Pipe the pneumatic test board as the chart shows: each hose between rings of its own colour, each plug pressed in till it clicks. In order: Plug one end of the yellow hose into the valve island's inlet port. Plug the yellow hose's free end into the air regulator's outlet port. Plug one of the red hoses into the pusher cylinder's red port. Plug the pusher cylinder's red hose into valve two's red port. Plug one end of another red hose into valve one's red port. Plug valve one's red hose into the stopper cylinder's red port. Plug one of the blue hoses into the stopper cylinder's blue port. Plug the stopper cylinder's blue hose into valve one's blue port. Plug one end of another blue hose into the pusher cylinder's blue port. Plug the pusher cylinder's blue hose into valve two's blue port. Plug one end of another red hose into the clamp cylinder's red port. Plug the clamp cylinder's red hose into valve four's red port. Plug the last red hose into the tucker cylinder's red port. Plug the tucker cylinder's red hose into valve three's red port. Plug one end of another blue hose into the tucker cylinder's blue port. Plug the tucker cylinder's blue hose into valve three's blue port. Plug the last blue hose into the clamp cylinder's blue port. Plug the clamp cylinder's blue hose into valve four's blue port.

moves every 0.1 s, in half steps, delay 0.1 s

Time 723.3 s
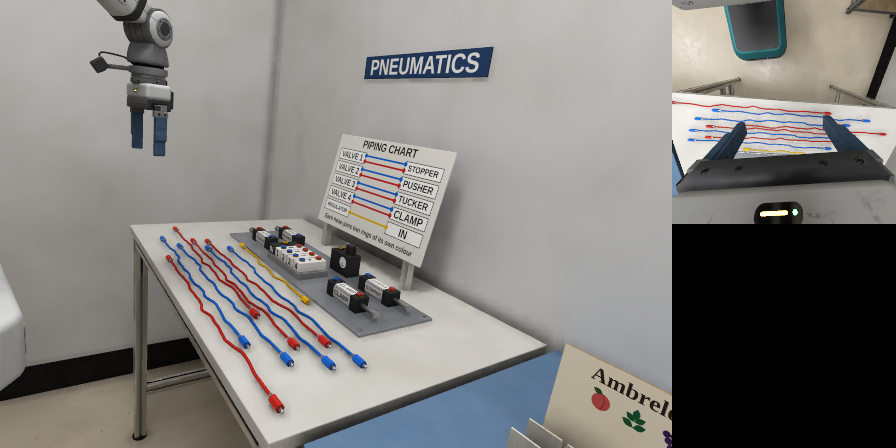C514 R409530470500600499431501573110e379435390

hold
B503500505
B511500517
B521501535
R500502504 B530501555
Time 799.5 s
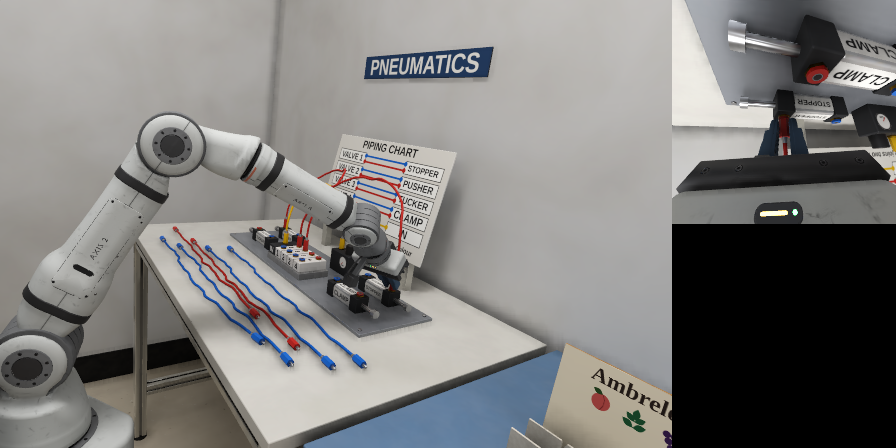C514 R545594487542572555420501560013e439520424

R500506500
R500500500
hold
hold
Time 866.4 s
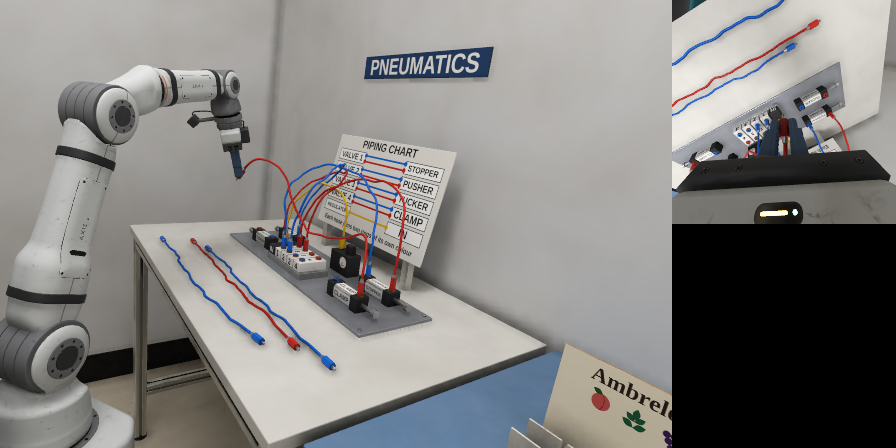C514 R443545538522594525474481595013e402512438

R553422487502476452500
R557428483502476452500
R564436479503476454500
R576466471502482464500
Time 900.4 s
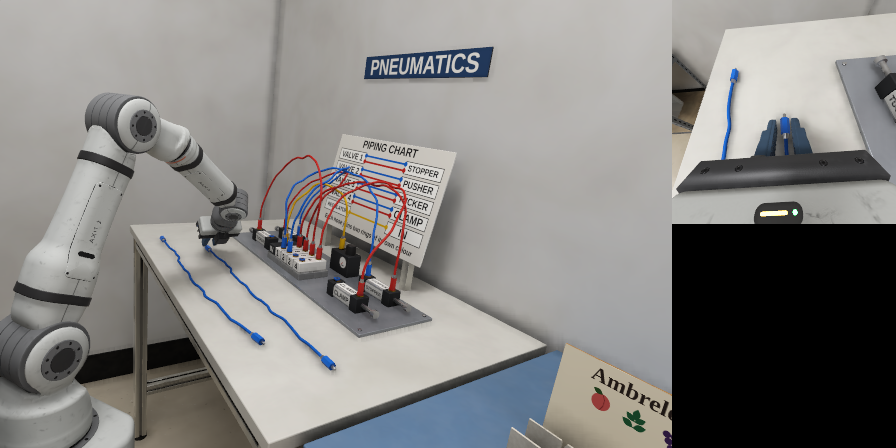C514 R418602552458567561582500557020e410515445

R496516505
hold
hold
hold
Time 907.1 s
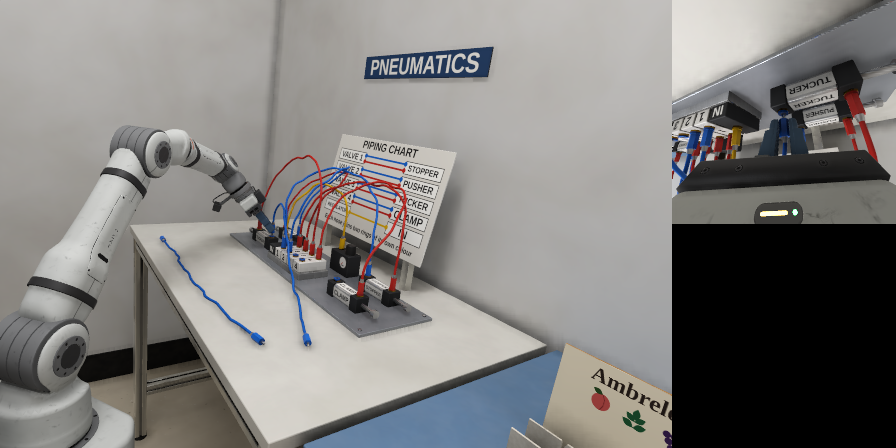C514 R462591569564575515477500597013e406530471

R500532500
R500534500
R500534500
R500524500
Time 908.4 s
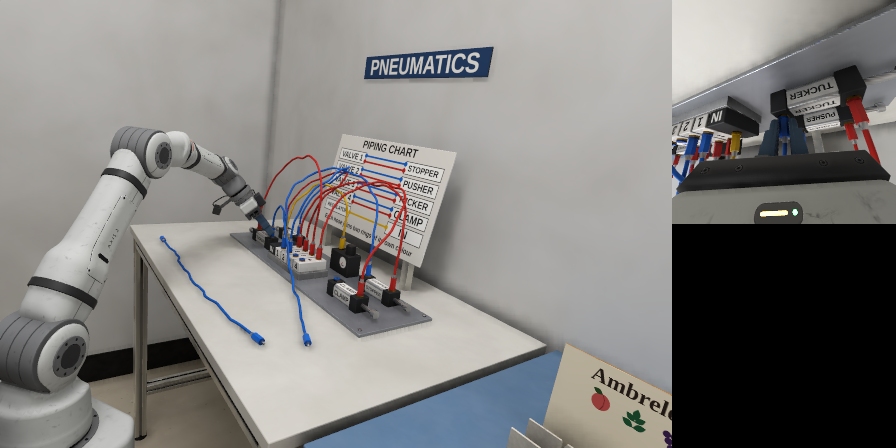C514 R462594569564575515477500597013e406530471

hold
hold
hold
R499500498
R491494496
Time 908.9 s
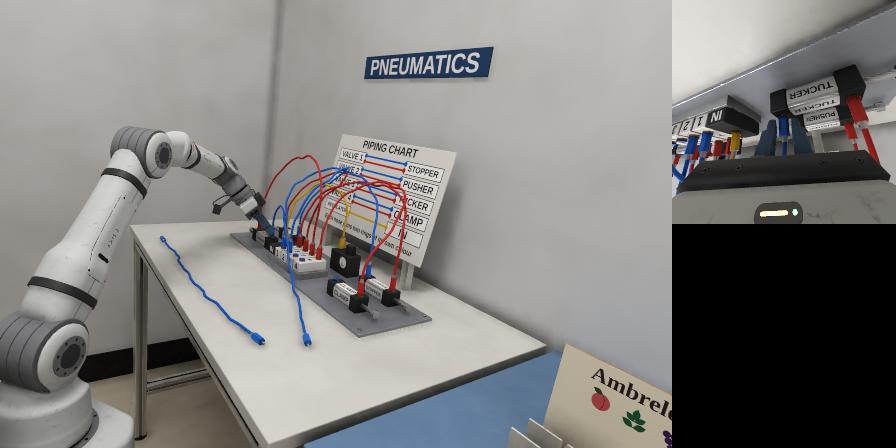C514 R462594569564575515477500597020e406530471

R475482494
R459470485497496502500
R444460475489490509500
R457462451480484514500
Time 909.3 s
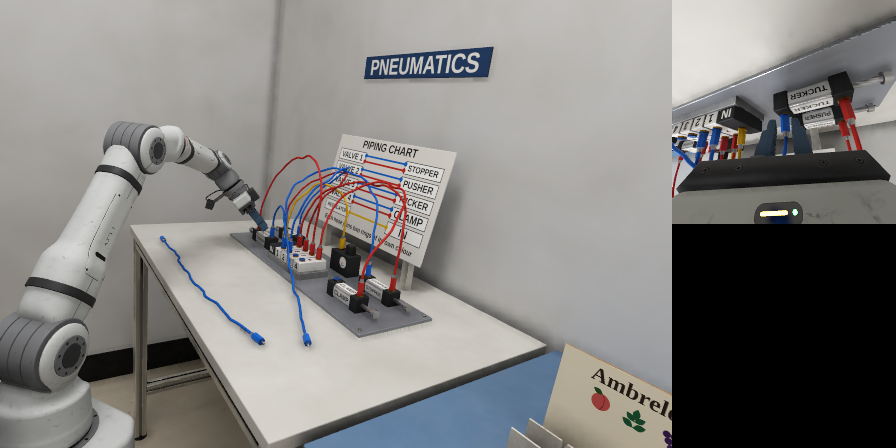C514 R456589567563576515475502597020e404528469

R496478419471476517500
R530492397466472520500
R544498393465472523500
R545500392465472523500
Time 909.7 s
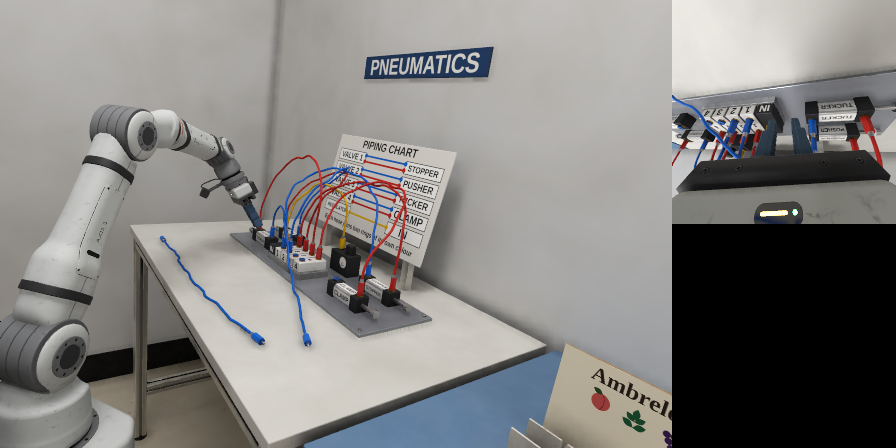C514 R454585552552585509460515590020e404520457

R545500392465470523500
R545500392464470521500
R546502394464472521500
R548502393464472521500
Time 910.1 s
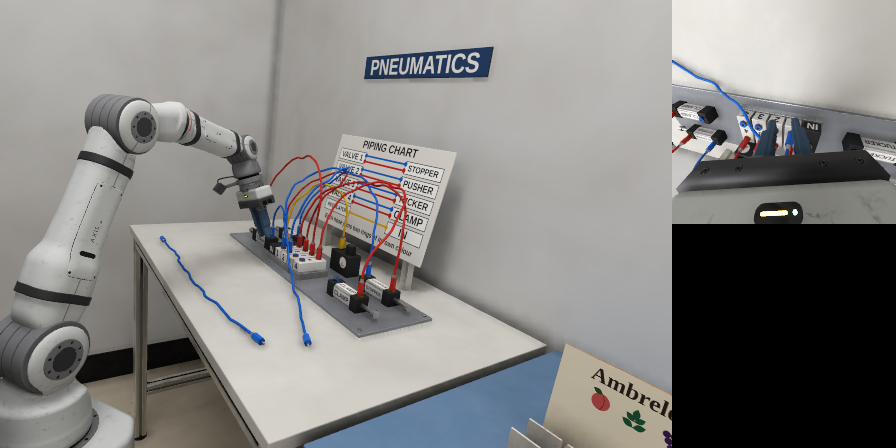C514 R465585526534594493435529571020e408516446

R548500393464472521500
R547500391466472520500
R547500391466470520500
R547500391464470521500
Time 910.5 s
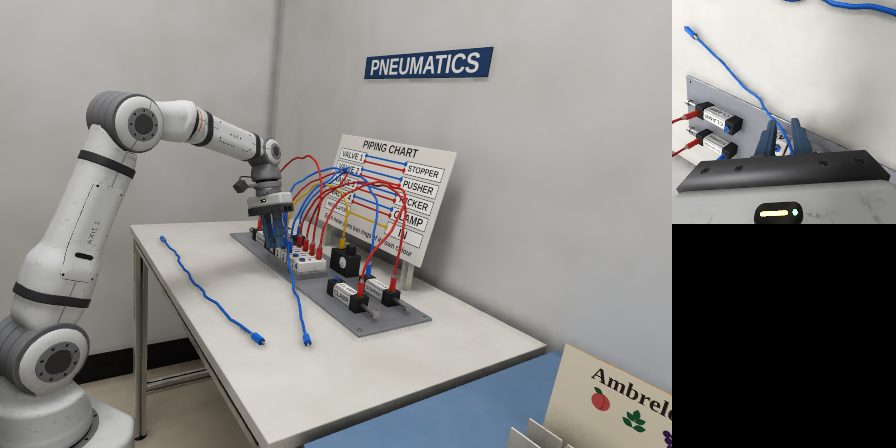C514 R474585503522594475417531547020e412514440

R548500393464472521500
R548500393464472521500
R547500391463470520500
R547502391463470520500
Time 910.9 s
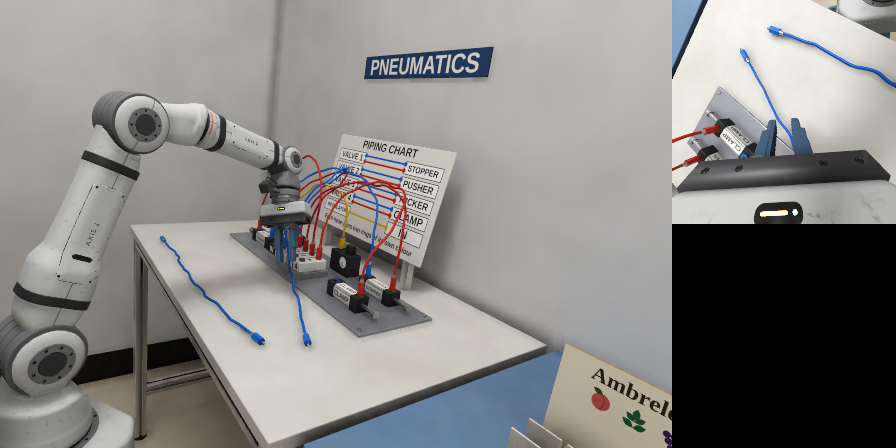C514 R484585480514589456405525520020e416514436

R548500393464472521500
R548502393464472521500
R547508395465470519500
R536522416468474517500
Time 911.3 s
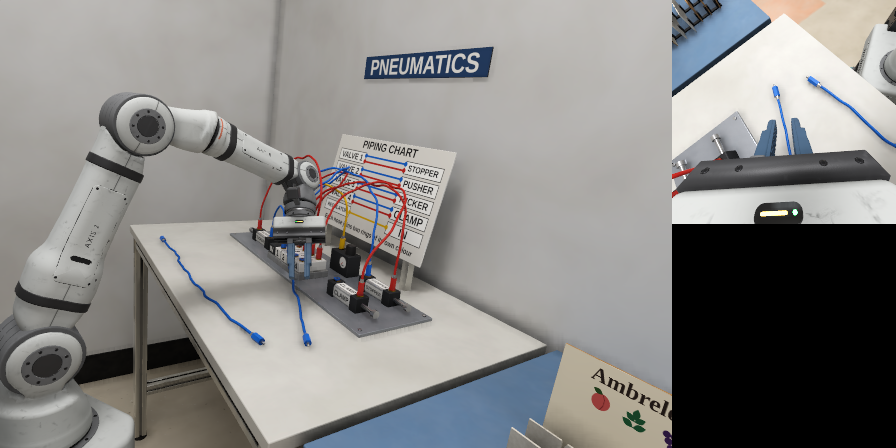C514 R493585459512578439401513497020e420514433

R521542453476480514500
R509550483484488509500
R501542495492494502500
R501526497
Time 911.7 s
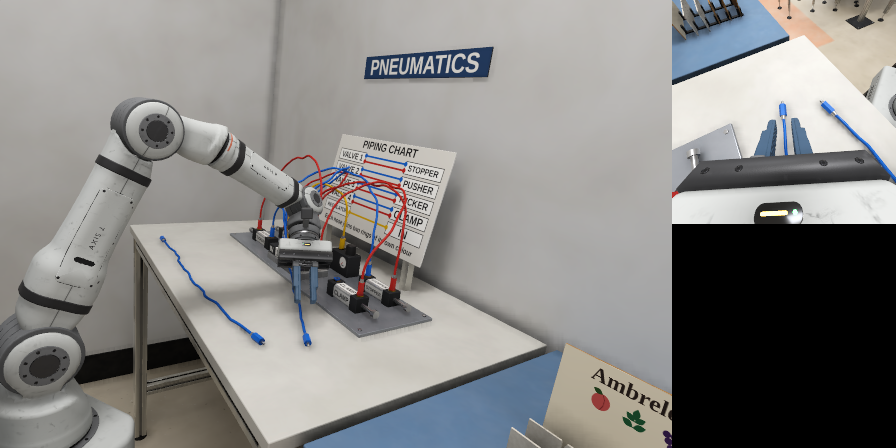C514 R497594448514568428402499481020e424515434

hold
R500502500
hold
hold
R505504485
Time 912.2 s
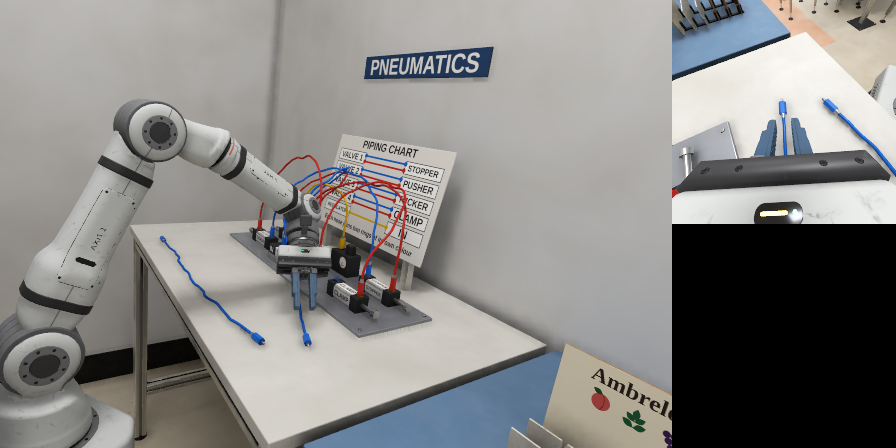C514 R497596447515567428402500480020e425516435

R510512469
R513518455
R513524451497498499500
R511528459
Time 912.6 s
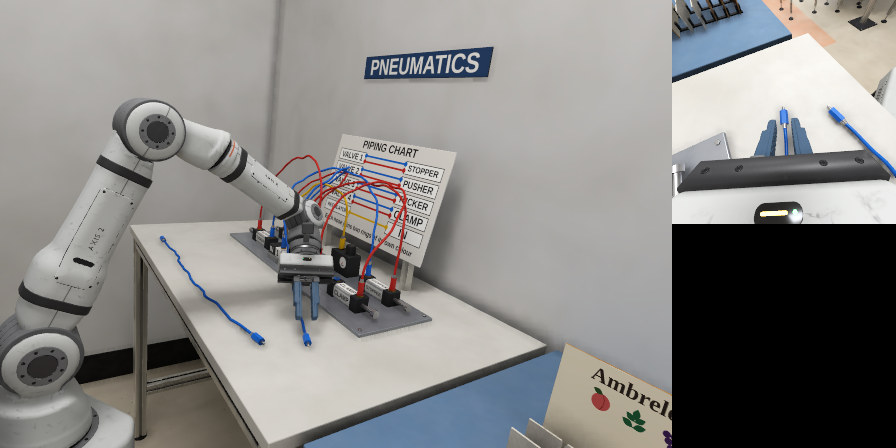C514 R499599440515567427402500480020e425516433

R505528474
R503524485
R502518492
R501510497
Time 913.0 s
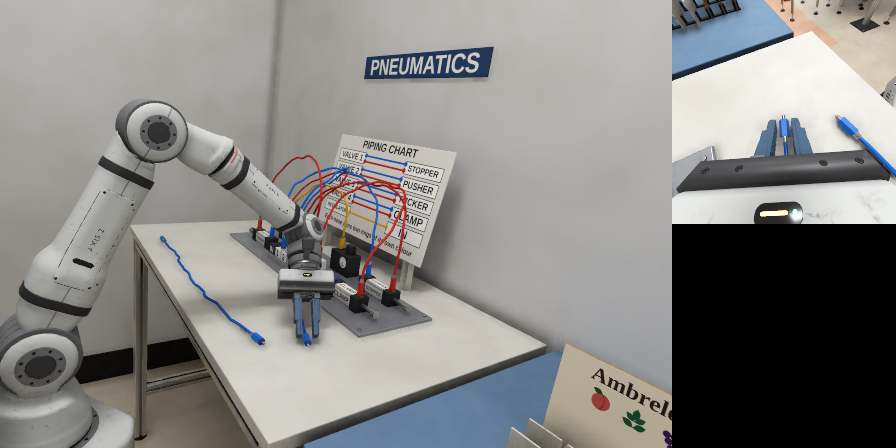C514 R500604435515567427402500479020e427516432

hold
R500500500
hold
R500500500500500500480
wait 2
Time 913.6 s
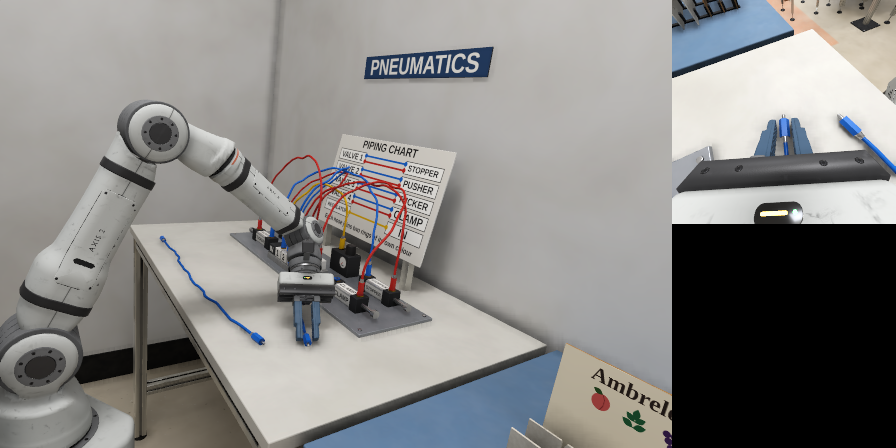C514 R501606435516567427402500479020e427516432

hold
hold
hold
R500496500
R499476503502500499500
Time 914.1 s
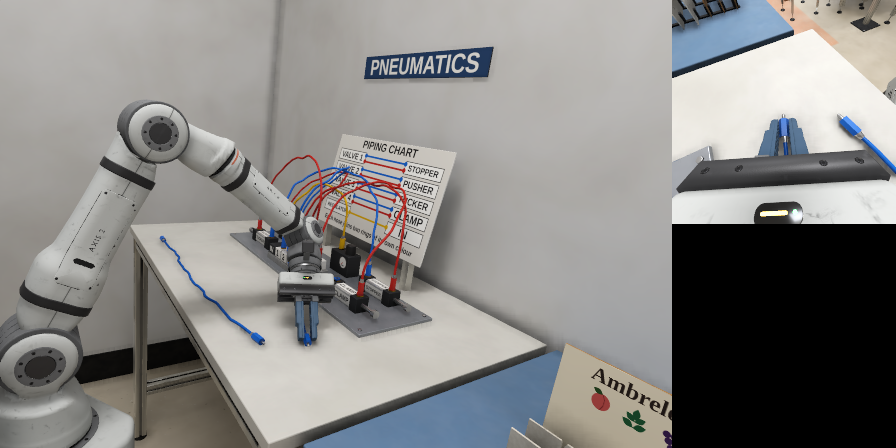C514 R500606435516567427402500479013e427516432

R499452510506502499500
R494434525521510497500
R491424540537516492500
R490420546545518490500
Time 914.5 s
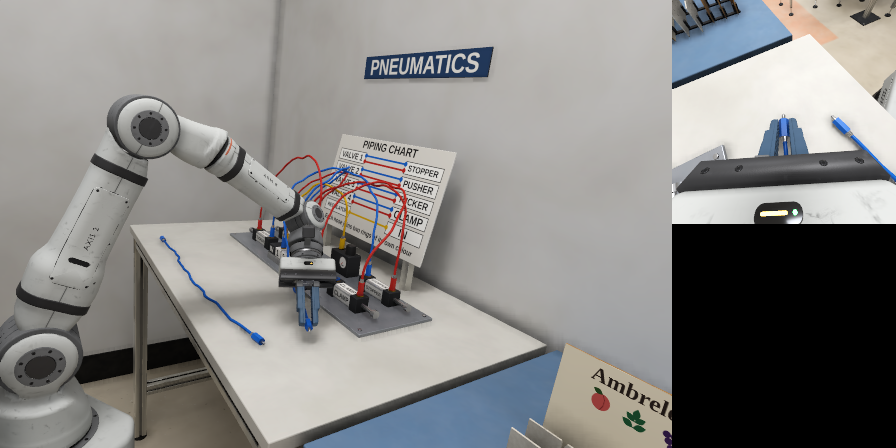C514 R500597437514571431402503482013e423514429

R490420546546518491500
R492420546546520491500
R491420547546520491500
R491420547546518491500
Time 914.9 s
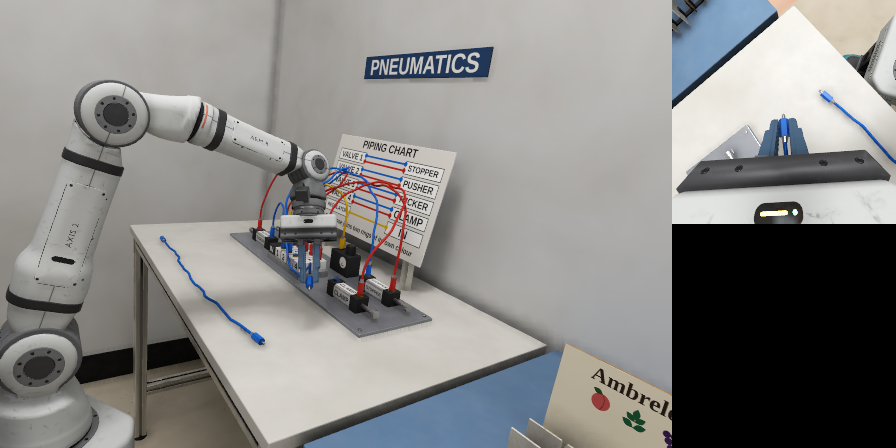C514 R498580447513589457401514499013e414510422

R491420547546518491500
R491420547546520491500
R491420547546520491500
R491420547545518490500
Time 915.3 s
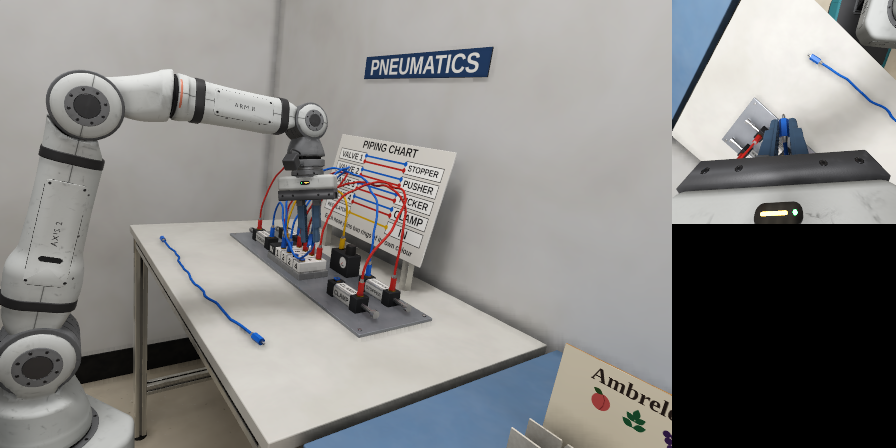C514 R496562458516598488403518519013e407508416

R492420546545518490500
R491420547546518491500
R491418547546518491500
R491420547546518491500
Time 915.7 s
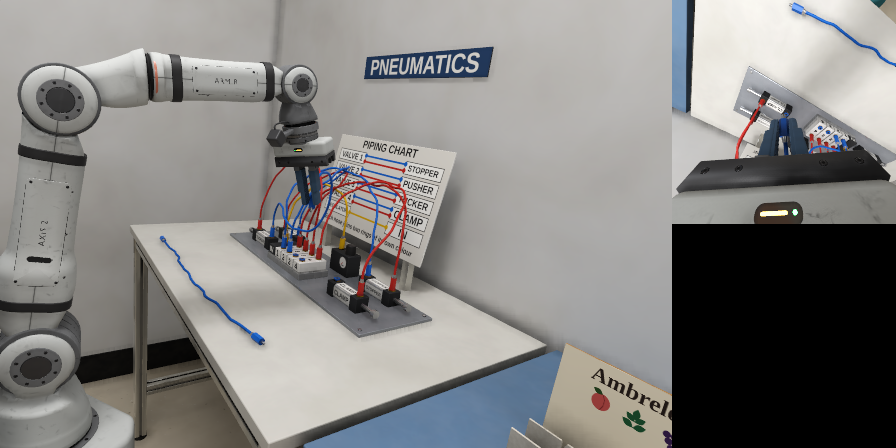C514 R494545468523596518409515539013e401507412

R490422550548520490500
R488430558548520490500
R482446568543518491500
R477486583529512494500
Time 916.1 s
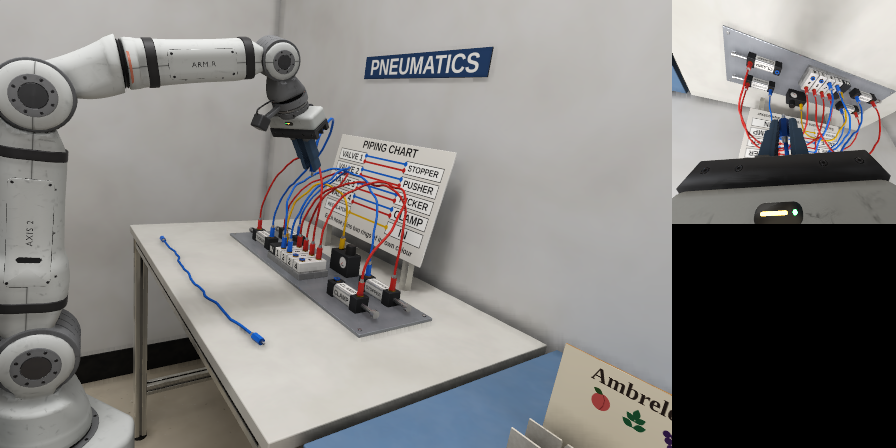C514 R492528480535582545417505555013e395507409

R473528592514504496500
R476568586
R480594568
R481608558501500502500
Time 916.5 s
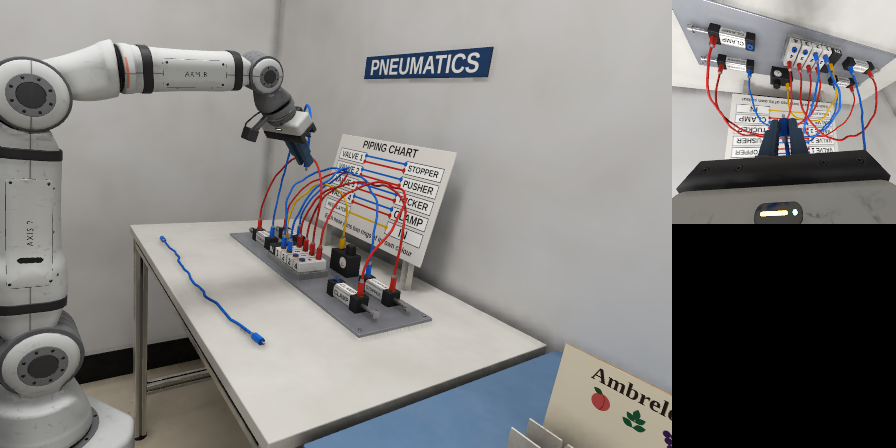C514 R488532498541574553420500560013e393507408

R480612553
R482612552
R484608551
R488608551
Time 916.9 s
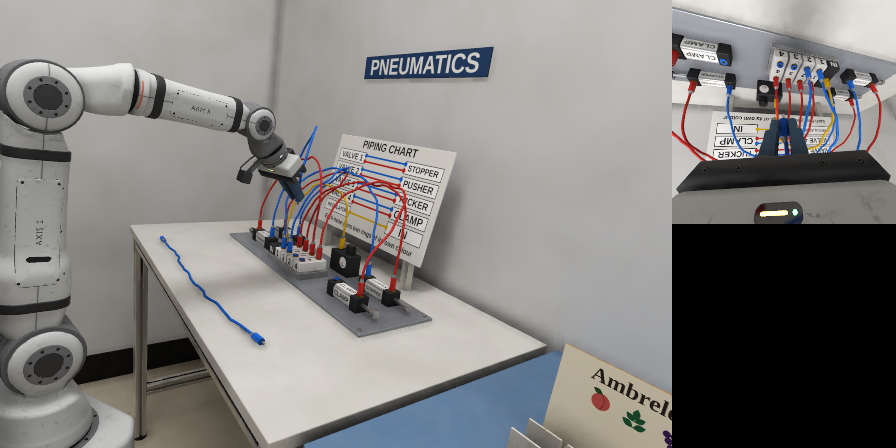C514 R484556510540574554420500560013e396507411

R495604547
R504586539
R510566529
R511546519
